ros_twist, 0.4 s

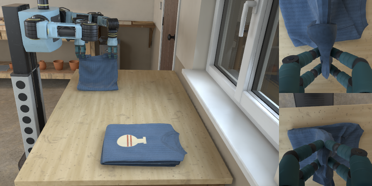R 236 86 976, -1 5 -100, 2 100 5, 0, tips 19 -10 128, 19 6 128, -19 8 128, -19 -9 128. L 450 91 976, 0 5 -100, 2 100 5, 4, tips 18 11 128, 19 -9 129, -19 -9 129, -19 10 129. Base. Camera 556 -1543 1450, 5 91 -41, 100 -4 3

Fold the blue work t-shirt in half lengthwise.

right_twist: {linear: {x: -0.001, y: 0.084, z: -0.101}, angular: {x: 0.06, y: -0.01, z: -0.04}}
right_gripper: {position: 0.000}
right_thumb: {thumb_x: 0.000, thumb_y: 0.000, thumb_z: 0.000}
right_index: {index_x: 0.000, index_y: 0.000, index_z: 0.000}
right_middle: {middle_x: 0.000, middle_y: 0.000, middle_z: 0.000}
right_ring: {ring_x: 0.000, ring_y: 0.000, ring_z: 0.000}
left_twist: {linear: {x: 0.000, y: 0.085, z: -0.100}, angular: {x: 0.07, y: 0.01, z: -0.03}}
left_gripper: {position: 0.000}
left_thumb: {thumb_x: 0.000, thumb_y: 0.000, thumb_z: 0.000}
left_index: {index_x: 0.000, index_y: 0.000, index_z: 0.000}
left_middle: {middle_x: 0.000, middle_y: 0.000, middle_z: 0.000}
left_ring: {ring_x: 0.000, ring_y: 0.000, ring_z: 0.000}
cmd_vel: {linear: {x: 0.000, y: 0.000}, angular: {z: 0.000}}
